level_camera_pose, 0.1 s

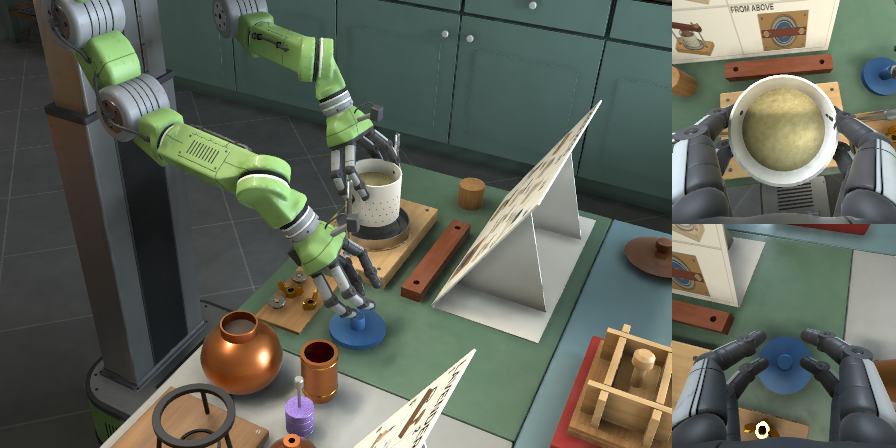R 50 796 960, 63 77 -15, -24 0 -97, 38, tips 18 -27 146, 18 27 146, -18 27 147, -18 -27 147. L 75 742 1230, 43 85 -31, -59 1 -81, 92, tips 19 54 147, 18 -54 147, -18 -55 147, -18 54 147. Base. Camera 1676, 0 56 83, 100 -1 0
R513699490563577485476500403038t500500500i500500500m500500500r500500500 L519686558543585469441501419092t500500500i500500500m500500500r500500500 B500500500

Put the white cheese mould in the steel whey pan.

Rt500499500 L519687557544584469440501420077t500467497i500555488m500555488r500445488
